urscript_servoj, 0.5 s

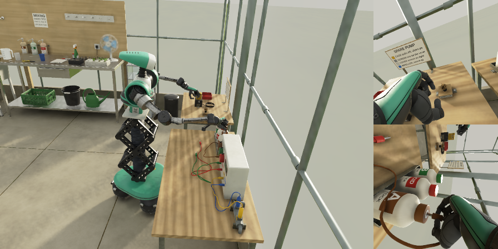R joints 62 32 -27 49 88 -61 -121, 725 -291 198, 77 2 -63, -2 100 2, 0, tips 14 39 104, 18 61 107, 6 46 61, -10 44 55, -22 42 51. L joints -7 76 6 133 40 -56 72, 471 286 205, 28 -25 -92, -93 -30 -20, 14, tips 18 -26 106, 17 -67 108, 7 -43 74, -10 -40 66, -22 -39 59. Torso joints 290. Base. Camera 466 -2036 1111, -3 89 -45, 100 5 5
servoj([1.0845, 0.5510, -0.4667, 0.8511, 1.5342, -1.0725, -2.1042]) # right
rq_move(255) # right
set_thumb([0.014, 0.039, 0.104]) # right
set_index([0.018, 0.061, 0.107]) # right
set_middle([0.006, 0.046, 0.061]) # right
set_ring([-0.010, 0.044, 0.055]) # right
set_little([-0.022, 0.042, 0.051]) # right
servoj([-0.1216, 1.3276, 0.0999, 2.3126, 0.6967, -0.9689, 1.2577]) # left
rq_move(218) # left
set_thumb([0.018, -0.026, 0.106]) # left
set_index([0.017, -0.067, 0.108]) # left
set_middle([0.007, -0.043, 0.074]) # left
set_ring([-0.010, -0.040, 0.066]) # left
set_little([-0.022, -0.039, 0.059]) # left
set_torso([0.290])
set_base([0.000, 0.000, 0.0000])

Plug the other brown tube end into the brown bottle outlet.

servoj([1.1245, 0.5455, -0.4752, 0.8363, 1.5189, -1.0921, -2.0774]) # right
set_thumb([0.022, 0.065, 0.083]) # right
set_index([0.025, 0.031, 0.083]) # right
set_middle([0.006, 0.045, 0.062]) # right
set_little([-0.021, 0.042, 0.051]) # right
servoj([-0.1188, 1.3277, 0.0945, 2.3095, 0.6962, -0.9661, 1.2576]) # left
set_thumb([0.018, -0.027, 0.106]) # left
set_index([0.018, -0.067, 0.108]) # left
set_little([-0.021, -0.039, 0.059]) # left
set_base([0.000, 0.000, -0.0002])
